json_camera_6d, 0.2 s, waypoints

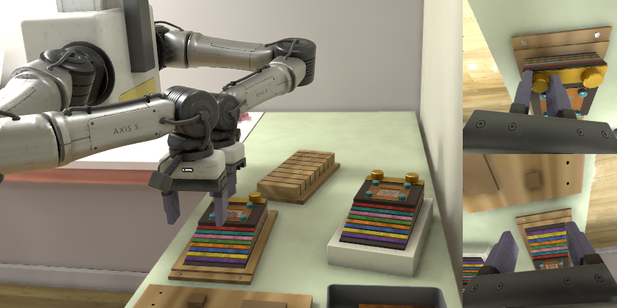R -56 98 952, 6 95 31, -97 -1 24, 70. L -19 76 1247, 7 95 30, 87 10 -49, 24. Base. Camera 524, -6 -95 -30
{"right": {"position": [-0.056, 0.098, 0.952], "rotation": [-0.231, 0.314, -0.921, -0.971, -0.012, 0.240], "gripper": 0.070}, "left": {"position": [-0.019, 0.076, 1.247], "rotation": [0.497, -0.295, 0.816, 0.865, 0.097, -0.492], "gripper": 0.024}, "base": [0.000, 0.000, 0.000]}

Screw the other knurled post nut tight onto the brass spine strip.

{"right": {"position": [-0.056, 0.098, 0.951], "rotation": [-0.231, 0.314, -0.921, -0.971, -0.011, 0.240], "gripper": 0.070}, "left": {"position": [-0.019, 0.076, 1.247], "rotation": [0.859, -0.208, 0.468, 0.509, 0.230, -0.830], "gripper": 0.000}, "base": [0.000, 0.000, 0.000]}
